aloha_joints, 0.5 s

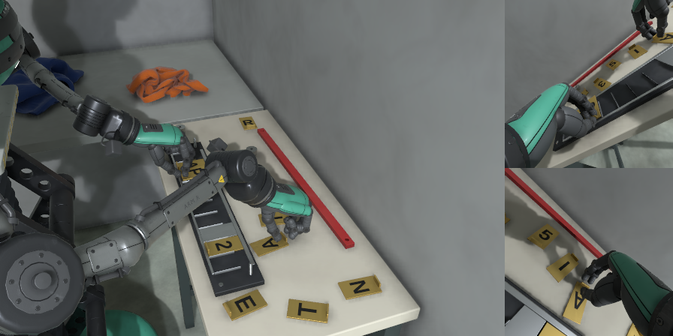R joints 17 35 -41 98 15 -55 36, 483 -155 18, 2 0 -100, 99 16 2, 11, tips 15 34 124, 24 60 126, 7 60 125, -10 40 66, -21 39 60. L joints 1 38 -59 120 -34 -69 77, 340 85 32, 28 2 -96, -96 -3 -28, 0, tips 15 -39 123, 23 -51 125, 6 -52 124, -10 -43 56, -22 -41 51. Torso joints 361. Camera 228 -741 608, 26 78 -57, 95 -32 0
[0.021, 0.663, -1.034, 2.097, -0.593, -1.199, 1.353, 0.00, 0.015, -0.039, 0.123, 0.023, -0.051, 0.125, 0.006, -0.052, 0.124, -0.010, -0.043, 0.056, -0.022, -0.041, 0.051, 0.305, 0.602, -0.712, 1.705, 0.258, -0.960, 0.623, 0.12, 0.015, 0.034, 0.124, 0.024, 0.060, 0.126, 0.007, 0.060, 0.125, -0.010, 0.040, 0.066, -0.021, 0.039, 0.060, 0.361]

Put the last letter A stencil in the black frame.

[0.098, 0.626, -0.962, 2.095, -0.235, -1.298, 1.159, 0.00, 0.017, -0.052, 0.118, 0.021, -0.044, 0.122, 0.006, -0.046, 0.121, -0.010, -0.043, 0.056, -0.021, -0.041, 0.051, 0.305, 0.600, -0.712, 1.701, 0.256, -0.958, 0.623, 0.12, 0.015, 0.034, 0.124, 0.023, 0.061, 0.125, 0.007, 0.060, 0.125, -0.010, 0.040, 0.066, -0.021, 0.039, 0.059, 0.361]
